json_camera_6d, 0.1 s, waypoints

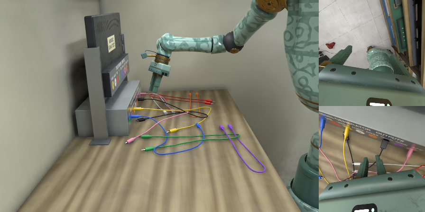R -27 -75 1392, -29 95 13, -47 -26 84, 22. L 521 149 583, 5 95 31, -77 -16 62, 110. Base. Camera 1230, -5 -95 -31
{"right": {"position": [-0.027, -0.075, 1.392], "rotation": [-0.835, -0.178, -0.521, -0.471, -0.260, 0.843], "gripper": 0.022}, "left": {"position": [0.521, 0.149, 0.583], "rotation": [-0.640, 0.265, -0.721, -0.767, -0.161, 0.621], "gripper": 0.110}, "base": [0.000, 0.000, 0.000]}

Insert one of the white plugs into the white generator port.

{"right": {"position": [-0.003, -0.071, 1.364], "rotation": [-0.351, -0.076, -0.933, -0.931, -0.079, 0.356], "gripper": 0.022}, "left": {"position": [0.521, 0.149, 0.583], "rotation": [-0.640, 0.265, -0.721, -0.767, -0.161, 0.622], "gripper": 0.110}, "base": [0.000, 0.000, 0.000]}
